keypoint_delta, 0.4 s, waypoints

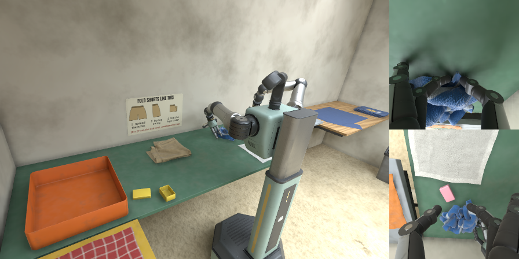R 513 644 1599, -6 100 7, -74 0 -67, 49, tips 0 -34 145, 23 103 129, 0 33 147, -23 103 129. L 239 813 1732, 35 93 13, -38 1 92, 16, tips 0 20 143, 23 -90 139, 0 -14 144, -23 -87 140. Base. Camera 830, 3 42 91, 100 -7 0

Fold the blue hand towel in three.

R500500500503500503497500497t500499500i500500500m500501500r500499500 L500503499491501523511500473t500512502i500487490m500485502r500485489 B500500500
